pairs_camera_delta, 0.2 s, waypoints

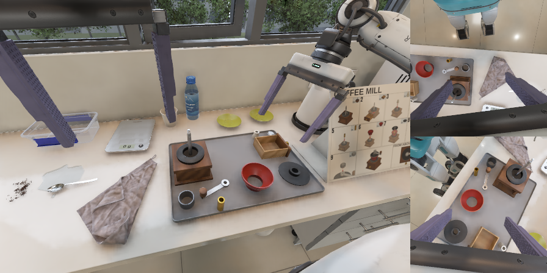R 214 -37 450, -35 81 46, -56 -58 59, 128. L -119 -20 235, 0 77 64, -91 26 -32, 128. Base. Camera 467, 0 -77 -64

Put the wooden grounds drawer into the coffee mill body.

R: position x=-5 y=-8 z=+6 rotation rx=+0.0 ry=+6.0 rz=-0.9 | L: position x=+0 y=+0 z=+0 | base forward=-1 left=+0 turn_left=+0.0
